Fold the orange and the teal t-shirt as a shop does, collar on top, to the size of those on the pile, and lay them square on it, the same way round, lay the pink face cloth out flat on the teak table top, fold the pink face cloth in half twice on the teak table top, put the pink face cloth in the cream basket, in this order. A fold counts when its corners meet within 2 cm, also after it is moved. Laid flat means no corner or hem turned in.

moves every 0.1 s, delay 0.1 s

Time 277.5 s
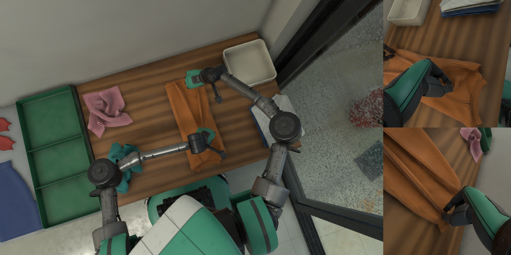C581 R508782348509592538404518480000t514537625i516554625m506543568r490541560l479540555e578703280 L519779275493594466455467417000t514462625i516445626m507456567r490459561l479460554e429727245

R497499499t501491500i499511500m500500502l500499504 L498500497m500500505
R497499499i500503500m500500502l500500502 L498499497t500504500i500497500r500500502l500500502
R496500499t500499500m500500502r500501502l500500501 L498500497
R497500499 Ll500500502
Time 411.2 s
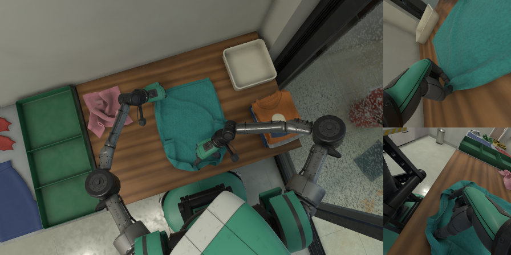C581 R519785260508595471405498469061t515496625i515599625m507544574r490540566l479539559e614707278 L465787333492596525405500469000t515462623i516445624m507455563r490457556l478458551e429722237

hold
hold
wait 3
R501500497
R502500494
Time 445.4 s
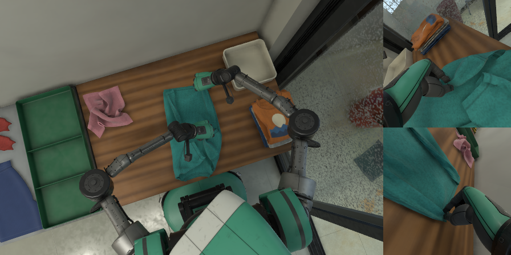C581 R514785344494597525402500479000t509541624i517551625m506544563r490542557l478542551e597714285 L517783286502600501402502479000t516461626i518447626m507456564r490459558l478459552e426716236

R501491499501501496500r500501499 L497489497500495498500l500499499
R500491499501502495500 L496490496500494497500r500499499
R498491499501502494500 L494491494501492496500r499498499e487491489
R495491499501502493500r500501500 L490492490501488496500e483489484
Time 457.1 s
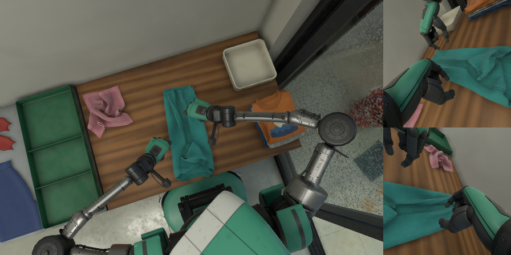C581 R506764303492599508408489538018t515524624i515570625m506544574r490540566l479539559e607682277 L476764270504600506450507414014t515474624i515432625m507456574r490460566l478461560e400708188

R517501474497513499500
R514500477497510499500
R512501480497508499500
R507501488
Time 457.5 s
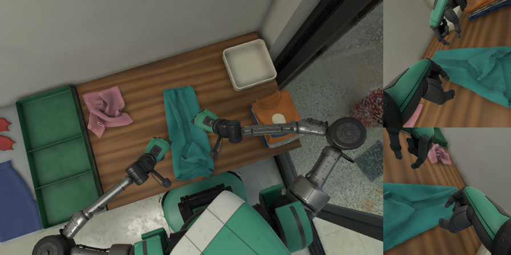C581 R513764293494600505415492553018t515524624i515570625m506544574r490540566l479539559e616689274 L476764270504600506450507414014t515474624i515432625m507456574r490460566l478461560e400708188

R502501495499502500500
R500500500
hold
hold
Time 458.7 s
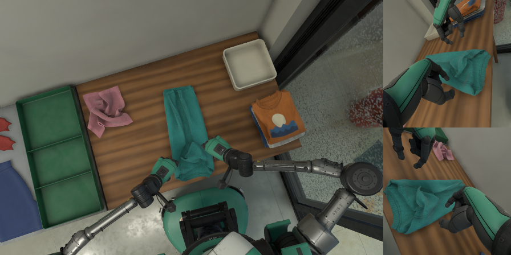C581 R523764265494600505422492562018t515524624i515570625m506544574r490540566l479539559e624690243 L483764248504600506442507419014t515474624i515432625m507456574r490460566l478461560e400708176

B480507489
hold
hold
hold
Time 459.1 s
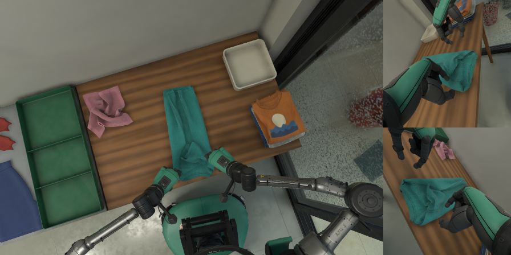C581 R525764258494600505424493565018t515524624i515570625m506544574r490540566l479539559e627690229 L485764242504600506440507420014t515474624i515432625m507456574r490460566l478461560e400708170

hold
hold
hold
hold
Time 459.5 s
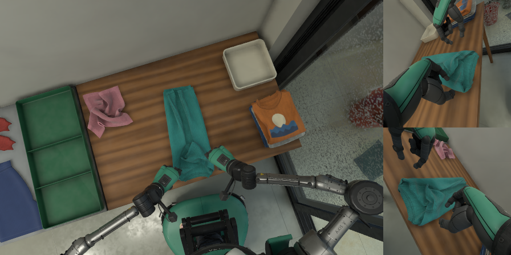C581 R525764258494600504424493565018t515524624i515570625m506544574r490540566l479539559e627690229 L485764243504600506440507420014t515474624i515432625m507456574r490460566l478461560e400708170

hold
hold
hold
R499502499 L501502500500499500500t500503500i500498500
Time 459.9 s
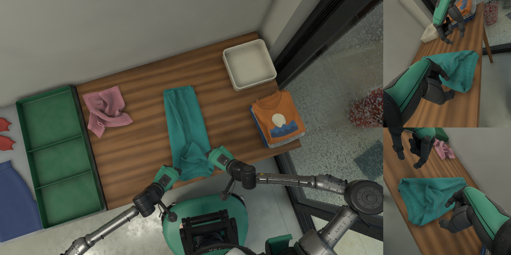C581 R525764259494600504424493565018t515524624i515570625m506544574r490540566l479539559e627690229 L485765243504600505440507420014t515474624i515432625m507456574r490460566l478461560e400708170

R499504498500501500500 L502504501500498500500
R499507498500502500500 L503507503500496500500i500498500
R498508497500502500500 L504508503500496500500
R498509497500502500500 L505510503500495500500
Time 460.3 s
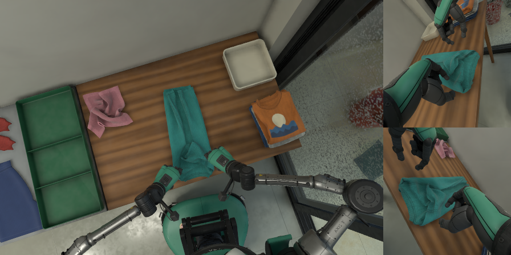C581 R525766258494600504425493566018t515524624i515570625m506544574r490540566l479539559e626691230 L486767244504600506443507418018t515476624i515430625m507456574r490460566l478461560e400709172

R497510497500502500500 L504511503500494500500
R497511497500503500500 L505512504500494500500
R497512496 L505511504500494500500
R498511496500502500500 L505511504500494500500
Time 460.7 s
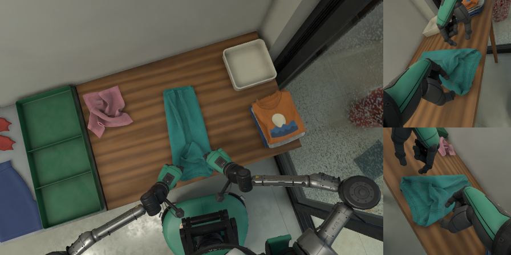C581 R523771257495600504427493568018t515524624i515570625m506544574r490540566l479539559e624694232 L488771245504600506450507414018t515477624i515430625m507456574r490460566l478461560e402711175

R498511496500503500500 L504511504500494501500
R498510497 L505510504500495500500
R498509497501502500500 L504509503501496500500
R499507498 L504507502501496500500
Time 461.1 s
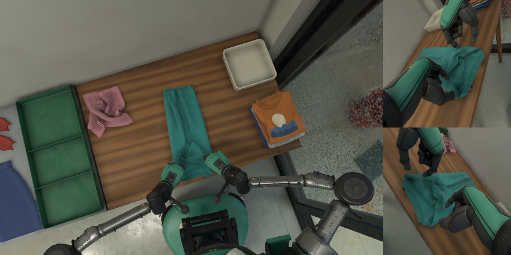C581 R523775255495600505429493570018t515524624i515570625m506544574r490540566l479539559e622697234 L489775247503600506456507410018t515477624i515430625m507456574r490460566l478461560e403714180

R499506498500501500500 L503506502500497500500
R499503499 L502503501500498500500
hold
hold
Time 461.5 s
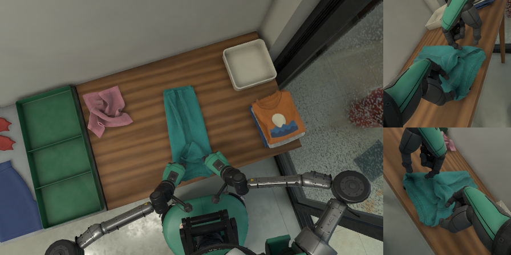C581 R522777255495600505430493571018t515524624i515570625m506544574r490540566l479539559e621699235 L490778247503600507460507409018t515477624i515430625m507456574r490460566l478461560e404716182

L500500500
hold
R500501500 L500501500
R500502501 L499502501
R500504501501500500500e499500501 L499504501
R499506501501500501500e497501502 L500506501
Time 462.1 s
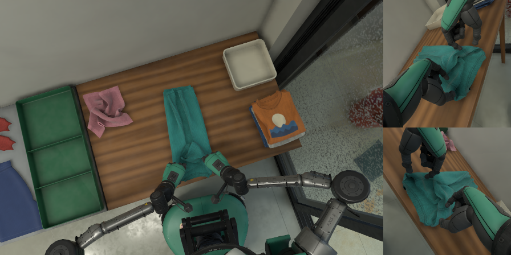C581 R522778255495600505430493571018t515524624i515570625m506544574r490540566l479539559e621699235 L490778248503600507460507409018t515477624i515430625m507456574r490460566l478461560e404716182

R499507501501500501500e497503502 L500507501
R499508501501500501500 L500509501
R499507501 L500507502
R500509499501500501500 L500509500
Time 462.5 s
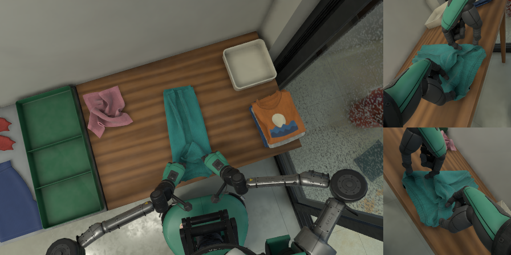C581 R522780256494600507430491571018t515524624i515570625m506544574r490540566l479539559e620700236 L490781248503600507460507409018t515477624i515430625m507456574r490460566l478461560e405717182

R500508499 L500508500
R501508500 L501508499
R500508500 L501508500
R500507500 L500508500e501500503
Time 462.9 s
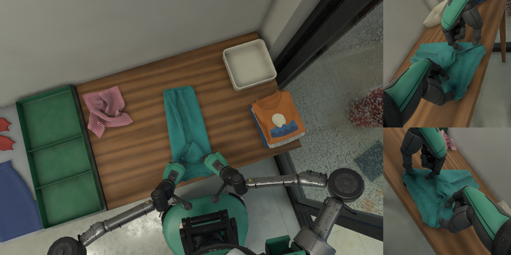C581 R522784256493599507430490571018t515524624i515570625m506544574r490540566l479539559e620703236 L490784248503600507460507409018t515477624i515430625m507456574r490460566l478461560e405719183

R500506500 L499506500e501499502
R500505500t500499500 L499505500
R500504500
L500505500
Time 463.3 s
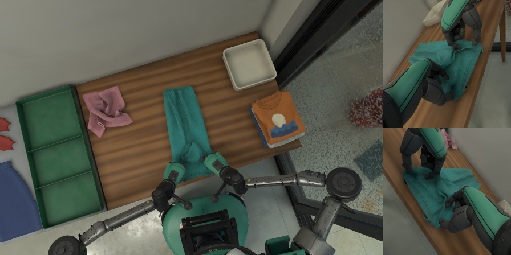C581 R522786256493599507430490571018t515524624i515570625m506544574r490540566l479539559e620704237 L490786248503600507460508409018t515476624i515430625m507456574r490460566l478461560e406718183

Rt500498501
L499505501t501501501
Lt501501501
Rt500500501i499498500 Lt501498500i500502500
R500504502t500504500i499496500 L500505502t501496500i500504500
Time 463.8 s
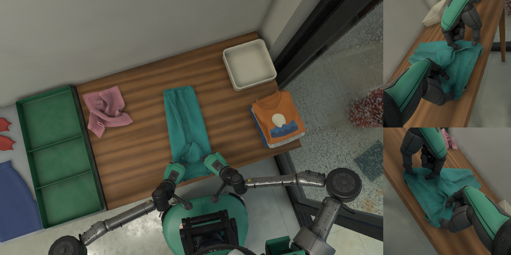C581 R522786256493599507430490571017t515525624i515570625m506544574r490540566l479539559e620704237 L490786248503600507460507409018t514476624i515430625m507456574r490460566l478461560e406719184

R499504503i500495500 L500505503
R498504504t500505500i500495500 L500505504i500504500
R497504504i500495500 L501505505t501496500i500504500
R497504504t501504500i501495500 L501505505i500504500
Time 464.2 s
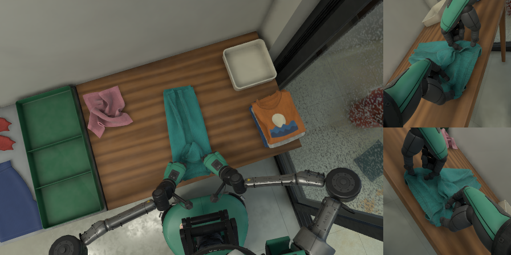C581 R521786256493600507430490571011t514528624i515565625m506544574r490540566l479539559e619704237 L491786249503600506460507409014t515474624i515434625m507456574r490460566l478461560e406719184

R498504504t501504500i501495500 L501505505t500496500i500504500
R498504504t501504500i501495500 L500505504t500496500i500504500
R498503504t500504500i500495500 L500505504t500496500i500504500
R498503504t500504500i500495500 L500505504t500496500i500504500
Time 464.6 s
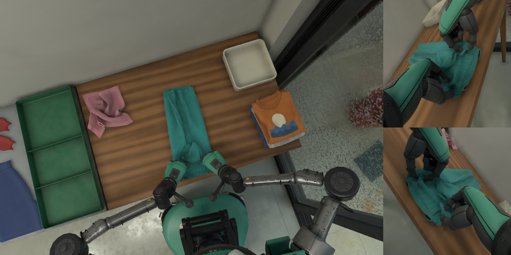C581 R520786257493599507430490571005t514532624i516560626m506544574r490540566l479539559e618704238 L491786250503600507460507409009t515472624i515439625m507456574r490460566l478461560e407719186

R497503504t501505500i501494500 L501505505t501495500i501505500
R497503504t501505500i501494500 L501505505i501505500
R498503504t501505500i501493499 L501505504t501495500i501505500
Rt501505500i501493498 Lt501500500i500505500
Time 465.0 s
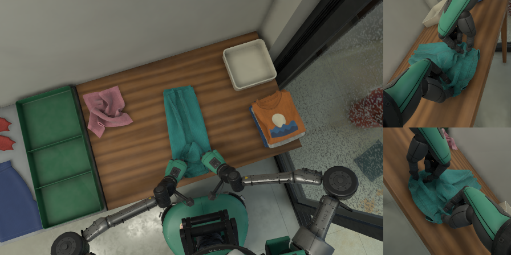C581 R519786258493599507430490571000t515536625i516554626m506544574r490540566l479539559e617704238 L492786252503600507460507409003t515469624i516444626m507456574r490460566l478461560e407719187

Rt500502499i500496499 Lt500501500i500505500
Rt501510497i502490497m500500499r500500499l500500499 Li501506499
Rt502517494i503482493m500500497r500500497l500500498 Lt501496499
Rt502522492i504478490l501500497 Lt501488497i502510496m500500498r500500498l501500498
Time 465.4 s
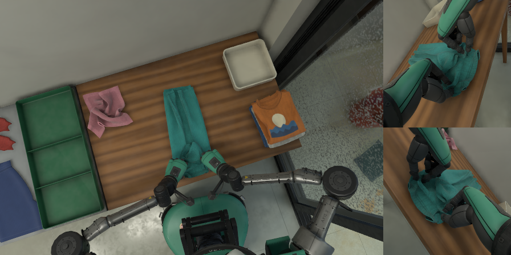C581 R519786258493599507430490571000t515536625i517551626m506544573r490540565l479539559e617704238 L492786252503600507460508409001t515469624i517450625m507456574r490460566l478461560e407719187

Rm500500497r500500497 Lt502481495i503517493m500500497r500500497
Rm500500497r500500497l501501497 Lt502480493i503519491m500500497l501500497
Rm500500497r500500497 Lm500500497r500500497
Ri504478490m500500497r500500497l500500498 Lt502479493i504520491m500500497r500500497l501500498
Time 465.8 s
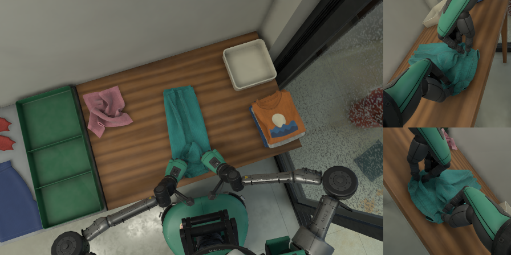C581 R519786258493599507430490571000t515537625i517552626m506544569r490540561l479540555e617704238 L492786252503600507460508409000t515466624i517451625m507456571r490460564l479461557e407719187

Rm500500497r500500497l500500498 Lm500500497r500500497l501500498
R500502501m500500497l500500498 L499503501m500500497r500500497l500500498
R500499502m500500497r500501498l500501498 L499499501t502478493i504521490m500500497l500500498
R500494502499499499500m500500497 L498495501m500500497r500499497l500500498
